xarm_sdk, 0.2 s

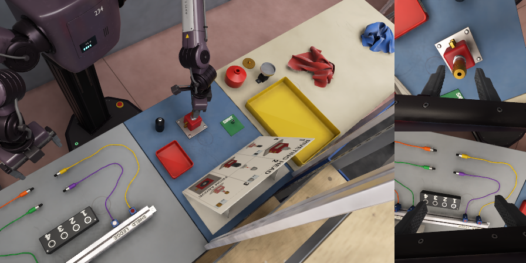R 328 -393 300, 0 0 -100, 0 100 0, 110. L 511 101 138, -1 0 -100, -68 73 0, 48. Base. Camera 745 -398 1061, -16 41 -90, 79 60 13
right.set_servo_cartesian([327.8, -393.1, 299.9, 179.9, -0.1, 180.0])
right.set_gripper_position(850)
left.set_servo_cartesian([510.6, 101.0, 138.3, 179.8, -0.4, -137.1])
left.set_gripper_position(371)
base.move(0.0, 0.0, 0.0)

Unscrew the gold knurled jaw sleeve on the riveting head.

right.set_servo_cartesian([327.8, -393.7, 299.9, 179.9, -0.1, 180.0])
left.set_servo_cartesian([512.1, 101.6, 117.8, 179.9, 0.0, -159.3])
base.move(-0.1, -0.1, 0.0)
